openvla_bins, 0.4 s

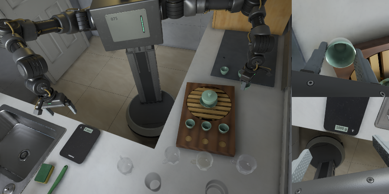R -404 75 938, 16 61 78, -99 11 12, 110. L 567 -68 1093, 16 61 78, -70 63 -35, 47. Base. Camera 1010, -16 -61 -78

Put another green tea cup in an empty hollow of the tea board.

128 128 128 128 128 128 255 56 176 99 128 128 128 105 128 128 128
